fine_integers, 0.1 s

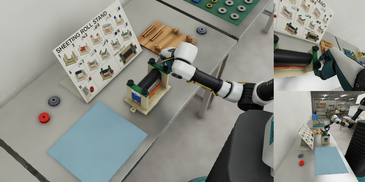R 448 -378 150, -1 0 -100, 67 -74 -1, 15, tips 15 26 124, 16 67 125, 6 45 63, -10 42 57, -22 42 51. Base. Camera 300 501 1233, 18 -54 -82, -95 -31 0
44810,-37780,14972,-29292,-11199,77,1546,1529,2556,12410,1637,6717,12478,644,4488,6283,-972,4196,5672,-2195,4161,5116,0,0,0

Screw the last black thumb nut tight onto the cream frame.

44880,-37655,15013,-25376,-18461,-40,1614,1523,2514,12409,1634,6683,12478,643,4388,6633,-972,4096,5822,-2195,4111,5316,26,14,0
